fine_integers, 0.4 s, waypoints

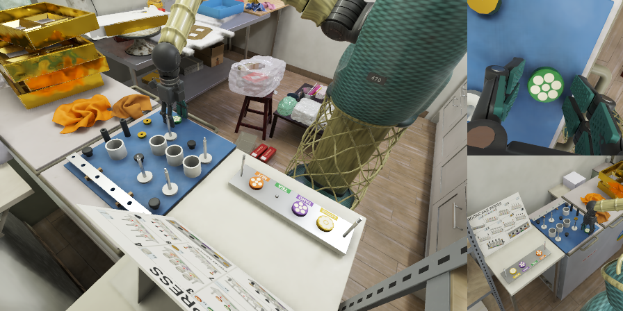R 675 -527 29, -1 0 -100, -100 -10 1, 60. Camera 1092 81 567, -56 -42 -72, -65 76 7
67453,-52673,2897,23188,-21024,-133,5963

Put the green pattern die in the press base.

67462,-52671,2937,23210,-21045,-99,1963
